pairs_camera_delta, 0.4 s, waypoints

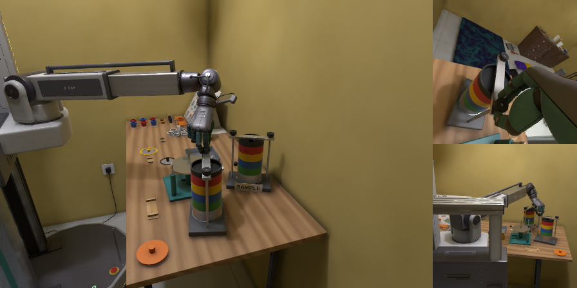R -37 13 862, 0 91 41, -28 39 -88, 23, tips 14 27 122, 24 66 123, 7 65 123, -9 31 78, -18 32 70. Base. Camera 1376, 0 -91 -40

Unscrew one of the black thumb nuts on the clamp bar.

position x=-1 y=+0 z=-2 rotation rx=+0.0 ry=-46.8 rz=-20.3 grip=-19 thumb thumb_x=+2 thumb_y=+19 thumb_z=-5 index index_x=-2 index_y=-8 index_z=-2 middle middle_x=-1 middle_y=-10 middle_z=-4 ring ring_x=+0 ring_y=-1 ring_z=-4 little little_x=+2 little_y=-1 little_z=-4 | base forward=+0 left=+0 turn_left=+0.0
